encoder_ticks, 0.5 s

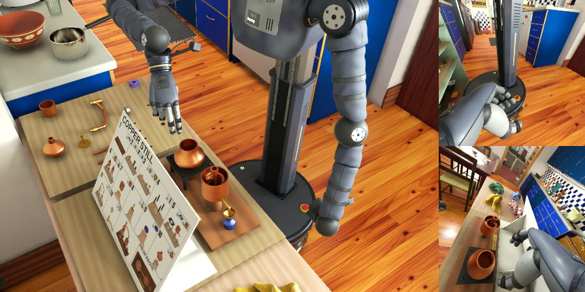R joints 73 36 -78 112 64 -61 27, 489 -9 1060, -2 5 -100, 62 78 2, 74, tips 15 2 125, 23 91 125, 6 91 125, -10 40 66, -22 40 59. L joints 9 26 -38 26 70 -81 -120, 113 367 584, -58 21 -79, 33 94 1, 37, tips 15 -21 124, 21 -72 126, 4 -73 125, -13 -73 121, -28 -75 109. Torso joints 797. Base. Camera 1017 637 1758, -53 -48 -70, -67 74 0
2878,2453,1159,3324,2778,1358,2353,74,15,2,125,23,91,125,6,91,125,-10,40,66,-22,40,59,2153,2344,1613,2341,2845,1132,684,37,15,-21,124,21,-72,126,4,-73,125,-13,-73,121,-28,-75,109,797,0,0,2048

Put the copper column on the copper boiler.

2862,2665,1187,3428,2739,1342,2467,74,15,3,125,23,91,125,6,91,125,-10,40,66,-22,40,60,2151,2345,1614,2346,2845,1131,686,37,15,-20,124,21,-73,125,4,-73,125,-13,-73,121,-28,-75,109,796,0,0,2048
